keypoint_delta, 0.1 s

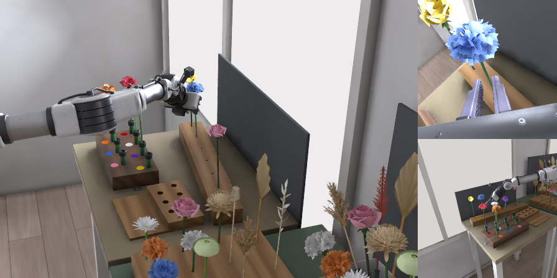R -48 771 1736, 30 65 70, 93 -4 -36, 16. Camera 927, 0 45 89, 100 -1 0

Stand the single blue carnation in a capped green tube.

R500501502
